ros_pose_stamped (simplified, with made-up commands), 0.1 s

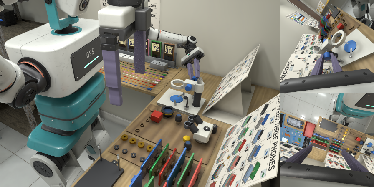R 383 -217 1256, 0 0 -100, 0 100 0, 128. L 477 431 934, 26 -88 -40, -68 13 -72, 28. Base. Camera 551 -603 1503, -29 78 -55, 94 33 -2
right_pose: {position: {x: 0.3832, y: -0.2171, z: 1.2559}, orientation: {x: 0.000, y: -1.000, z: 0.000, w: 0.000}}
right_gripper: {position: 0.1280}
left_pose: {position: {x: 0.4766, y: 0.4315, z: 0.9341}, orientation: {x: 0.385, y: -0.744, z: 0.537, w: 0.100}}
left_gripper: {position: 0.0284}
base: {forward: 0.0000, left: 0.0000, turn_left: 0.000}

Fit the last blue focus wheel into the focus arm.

left_pose: {position: {x: 0.4757, y: 0.4280, z: 0.9351}, orientation: {x: 0.385, y: -0.744, z: 0.537, w: 0.100}}
left_gripper: {position: 0.0170}
base: {forward: -0.0001, left: 0.0000, turn_left: 0.000}
